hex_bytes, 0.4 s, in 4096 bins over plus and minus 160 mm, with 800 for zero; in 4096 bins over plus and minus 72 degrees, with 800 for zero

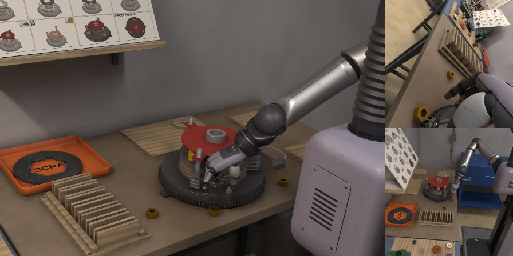R 105 608 1012, -4 99 14, -97 0 -23, 24, tips 13 14 104, 13 64 106, 5 37 63, -8 34 56. Base. Camera 676, 3 41 91, 100 -8 0

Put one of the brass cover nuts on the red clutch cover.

80680289F800800800B5C800800800800800800800800800800800800800800800
